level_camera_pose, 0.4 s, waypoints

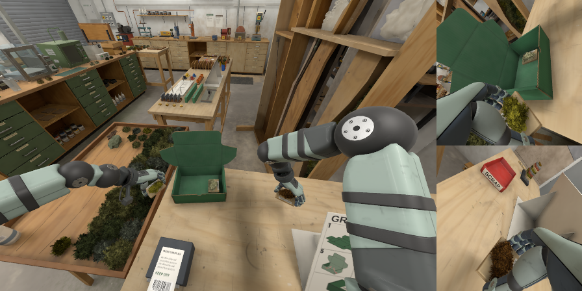R 276 545 291, -7 100 -1, 88 6 -47, 68, tips 13 -2 105, 17 78 105, 3 78 105, -10 78 102. L -262 539 323, 0 100 1, -66 1 -75, 67, tips 12 1 104, 17 -79 105, 4 -79 105, -11 -79 102. Base. Head 0 43. Camera 666, 0 68 73, 100 0 0
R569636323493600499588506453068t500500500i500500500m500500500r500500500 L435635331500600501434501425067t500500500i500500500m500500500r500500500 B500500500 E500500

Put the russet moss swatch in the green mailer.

R557632326485599495599515501053t500512501i500494501m500497500r500498500 L435635331500600501434501425053t500486501i500508501m500505500r500503500 E501498
